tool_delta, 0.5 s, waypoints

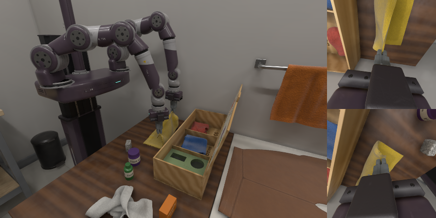R -25 442 705, 1 100 0, -96 1 -27, 4. L 62 401 880, 1 100 0, -86 1 50, 3. Base. Camera 532, 0 41 91, 100 1 0

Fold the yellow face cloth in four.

R479523521500500495498 L501543533500500500497 B500500500
